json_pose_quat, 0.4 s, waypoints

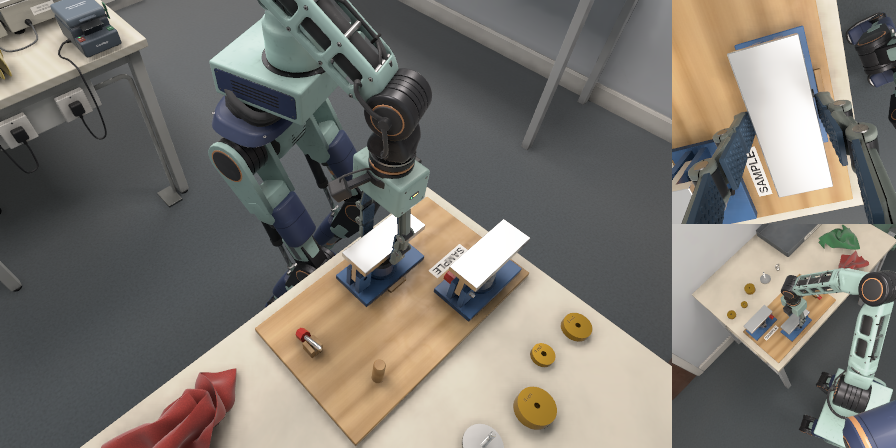R 363 -274 111, 0 0 -100, -95 31 0, 61. Camera 535 -726 777, -30 53 -79, 87 50 0
{"arm": {"position": [0.363, -0.274, 0.111], "rotation": [0.000, 0.587, -0.810, 0.002], "gripper": 0.061}}

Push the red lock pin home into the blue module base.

{"arm": {"position": [0.362, -0.274, 0.121], "gripper": 0.068}}
